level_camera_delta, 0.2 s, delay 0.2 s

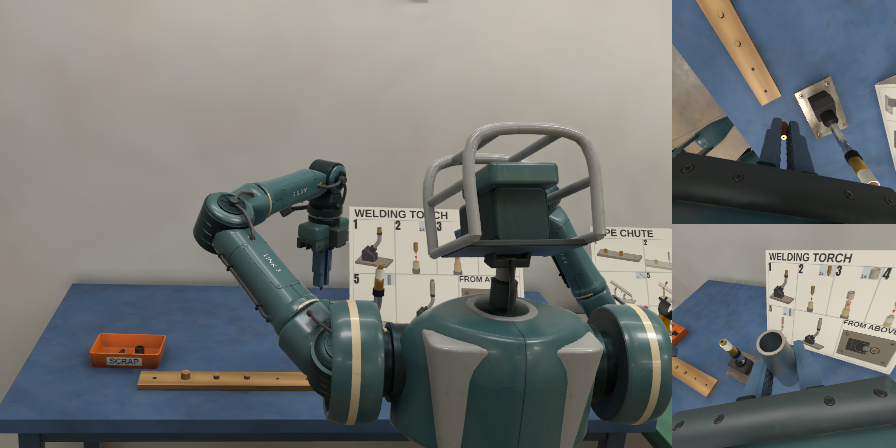R 296 470 1651, -51 54 67, 79 -1 61, 25. L 1 558 1566, 0 100 -1, 57 1 82, 8. Base. Camera 766, 1 27 96, 100 -5 0

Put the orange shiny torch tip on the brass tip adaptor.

R500500500500500500475 L565451543500466500492
